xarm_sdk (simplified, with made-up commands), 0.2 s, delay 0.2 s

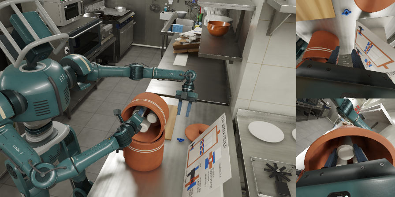R 400 234 284, -27 96 -11, 55 25 80, 48. L 535 475 200, 12 -53 -84, 99 2 13, 38. Base. Camera 887 -552 919, -42 75 -51, 86 51 4
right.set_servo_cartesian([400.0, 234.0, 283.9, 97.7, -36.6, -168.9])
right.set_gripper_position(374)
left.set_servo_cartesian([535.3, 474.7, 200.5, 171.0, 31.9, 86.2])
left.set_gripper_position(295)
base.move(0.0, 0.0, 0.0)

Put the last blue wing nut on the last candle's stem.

right.set_servo_cartesian([399.8, 234.0, 284.5, 97.4, -36.6, -168.7])
right.set_gripper_position(301)
left.set_servo_cartesian([537.4, 485.3, 112.4, 172.2, 7.4, 51.4])
base.move(-0.2, 0.1, 0.0)
